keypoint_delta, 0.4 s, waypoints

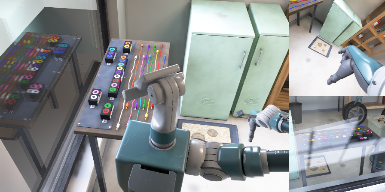R 471 924 766, 0 100 0, 24 0 97, 72, tips 15 -12 123, 15 106 124, 6 44 74, -10 40 66, -22 39 60. Base. Camera 1120, 0 69 73, 100 0 0

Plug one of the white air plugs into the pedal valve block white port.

R500500500502500504499500495t500500500i500500500m500500500r500500500l500500500 B521462555
